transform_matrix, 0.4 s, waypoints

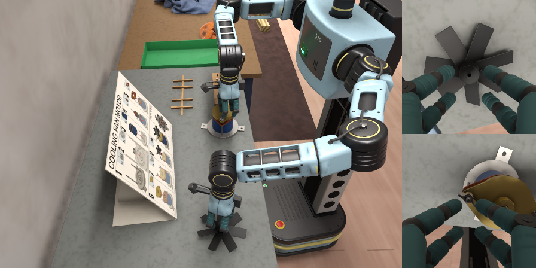R 411 51 124, 0 0 -100, 0 -100 0, 14, tips 19 -15 131, 19 15 131, -19 15 131, -19 -15 131. L 512 425 62, 0 0 -100, -49 -87 0, 32, tips 19 24 131, 19 -24 131, -19 -24 131, -19 24 131. Base. Camera 623 884 866, -10 -70 -70, -99 17 -3
right matrix: 1.000 -0.001 0.004 0.411 -0.001 -1.000 0.000 0.051 0.004 0.000 -1.000 0.124; gripper: 0.014; thumb: 0.019 -0.015 0.131; index: 0.019 0.015 0.131; middle: -0.019 0.015 0.131; ring: -0.019 -0.015 0.131
left matrix: 0.871 -0.491 0.000 0.512 -0.491 -0.871 0.003 0.425 -0.002 -0.003 -1.000 0.062; gripper: 0.032; thumb: 0.019 0.024 0.131; index: 0.019 -0.024 0.131; middle: -0.019 -0.024 0.131; ring: -0.019 0.024 0.131
base: 0.000 0.000 0.000

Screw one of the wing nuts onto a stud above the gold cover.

right matrix: 0.985 -0.174 0.002 0.411 -0.174 -0.985 -0.001 0.054 0.002 0.001 -1.000 0.106; thumb: 0.018 -0.015 0.131
left matrix: 0.871 -0.491 0.000 0.512 -0.491 -0.871 0.004 0.425 -0.002 -0.003 -1.000 0.062
